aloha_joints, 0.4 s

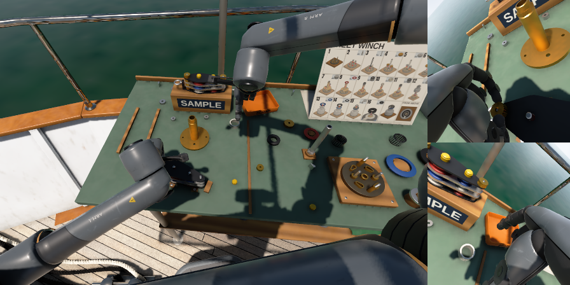R joints 104 66 -110 103 -113 61 -87, 580 -187 165, 0 0 -100, 91 -42 0, 71, tips 17 -13 122, 29 105 124, 6 44 75, -13 40 67. L joints 17 41 -54 127 2 -90 73, 464 104 63, 0 3 -100, -99 -13 0, 8, tips 17 -29 107, 25 -63 107, 6 -44 70, -13 -40 62. Torso joints 714. Base. Head -10 54. Camera 121 -13 609, 58 -10 -81, -17 -99 0
[0.305, 0.717, -0.943, 2.222, 0.033, -1.574, 1.270, 0.08, 0.017, -0.029, 0.107, 0.025, -0.063, 0.107, 0.006, -0.044, 0.070, -0.013, -0.040, 0.062, 1.810, 1.150, -1.917, 1.806, -1.976, 1.067, -1.520, 0.74, 0.017, -0.013, 0.122, 0.029, 0.105, 0.124, 0.006, 0.044, 0.075, -0.013, 0.040, 0.067, 0.714, 0.000, 0.000, 0.000, -0.173, 0.942]

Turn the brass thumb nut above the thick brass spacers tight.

[0.375, 1.031, -0.896, 2.267, 0.548, -1.017, 0.602, 0.00, 0.020, -0.048, 0.099, 0.024, -0.048, 0.099, 0.006, -0.044, 0.066, -0.013, -0.040, 0.058, 1.808, 1.148, -1.917, 1.801, -1.975, 1.066, -1.522, 0.74, 0.017, -0.013, 0.122, 0.029, 0.105, 0.124, 0.006, 0.044, 0.076, -0.013, 0.040, 0.067, 0.714, 0.000, 0.000, 0.000, -0.173, 0.942]
